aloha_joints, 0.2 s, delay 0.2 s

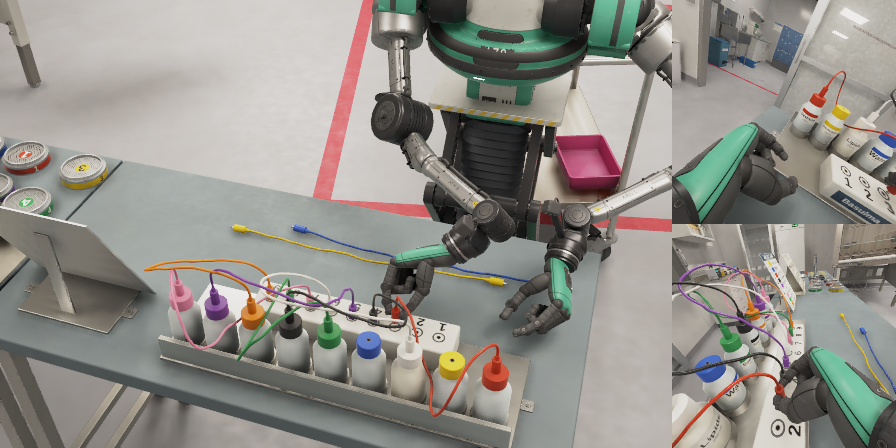R joints 52 -9 -52 53 -22 -103 153, 615 -56 94, 67 -13 -73, -18 -98 1, 2, tips 15 35 124, 16 60 125, 7 45 63, -10 43 56, -22 41 52. L joints 39 53 -71 105 -19 -40 158, 551 135 60, 55 -67 -50, -78 -63 -1, 14, tips 15 -26 124, 15 -68 126, 6 -43 74, -10 -40 66, -21 -39 60. Torso joints 332. Base. Camera 1526 182 1072, -72 -27 -64, -33 94 -3
[0.684, 0.920, -1.244, 1.834, -0.338, -0.706, 2.756, 0.15, 0.015, -0.026, 0.124, 0.015, -0.068, 0.126, 0.006, -0.043, 0.074, -0.010, -0.040, 0.066, -0.021, -0.039, 0.060, 0.907, -0.164, -0.903, 0.919, -0.388, -1.801, 2.669, 0.03, 0.015, 0.035, 0.124, 0.016, 0.060, 0.125, 0.007, 0.045, 0.063, -0.010, 0.043, 0.056, -0.022, 0.041, 0.052, 0.332, 0.000, 0.000, 0.000]

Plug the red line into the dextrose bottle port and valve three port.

[0.685, 0.920, -1.244, 1.834, -0.337, -0.708, 2.756, 0.14, 0.015, -0.026, 0.124, 0.015, -0.067, 0.126, 0.006, -0.043, 0.074, -0.010, -0.040, 0.066, -0.021, -0.039, 0.059, 0.910, -0.140, -0.912, 0.946, -0.333, -1.791, 2.690, 0.00, 0.016, 0.042, 0.122, 0.017, 0.054, 0.123, 0.007, 0.045, 0.064, -0.010, 0.043, 0.057, -0.021, 0.041, 0.052, 0.332, 0.000, 0.000, 0.000]
